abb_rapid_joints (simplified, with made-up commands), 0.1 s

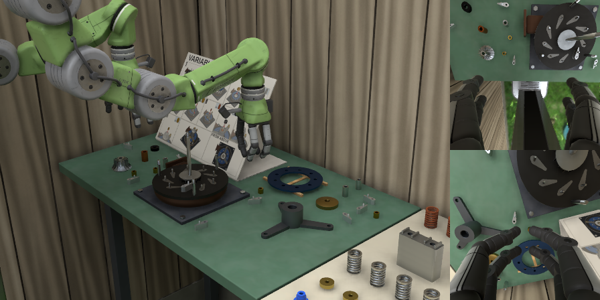R joints -2 19 29 52 136 125 62, 594 -178 130, 0 0 -100, 25 97 0, 12, tips 18 -14 147, 18 14 147, -18 14 147, -18 -14 147. L joints -23 -44 90 66 121 147 -127, 383 72 223, 0 0 -100, 0 -100 0, 126, tips 18 74 147, 18 -74 147, -18 -74 147, -18 74 147. Torso joints 838. Base. Camera -365 -1290 773, 56 72 -40, 78 -62 -3
T_ROB_R: MoveAbsJ [-2.2,19.2,29.5,52.1,136.1,125.3,62.4], v10, fine, tool0;
T_ROB_R: g_MoveTo 12.0;
T_ROB_R: Set_thumb [18.4,-13.8,146.7];
T_ROB_R: Set_index [18.4,14.2,146.9];
T_ROB_R: Set_middle [-18.4,14.0,146.6];
T_ROB_R: Set_ring [-18.4,-13.9,146.7];
T_ROB_L: MoveAbsJ [-22.6,-43.9,89.9,66.3,120.6,147.1,-126.8], v10, fine, tool0;
T_ROB_L: g_MoveTo 126.1;
T_ROB_L: Set_thumb [18.4,74.0,146.6];
T_ROB_L: Set_index [18.4,-74.1,146.5];
T_ROB_L: Set_middle [-18.4,-74.1,146.5];
T_ROB_L: Set_ring [-18.4,74.1,146.5];
Set_torso [838.5];
Set_base [0.0,0.0,0.0];

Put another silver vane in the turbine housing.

T_ROB_R: MoveAbsJ [-1.8,19.0,28.7,52.5,136.5,124.5,64.5], v40, fine, tool0;
T_ROB_R: g_MoveTo 12.1;
T_ROB_R: Set_index [18.4,14.3,146.9];
T_ROB_R: Set_middle [-18.4,14.3,146.7];
T_ROB_R: Set_ring [-18.4,-14.3,146.7];
T_ROB_L: MoveAbsJ [-22.7,-44.1,90.0,66.4,120.6,147.1,-126.7], v10, fine, tool0;
Set_base [0.0,-0.1,0.0];
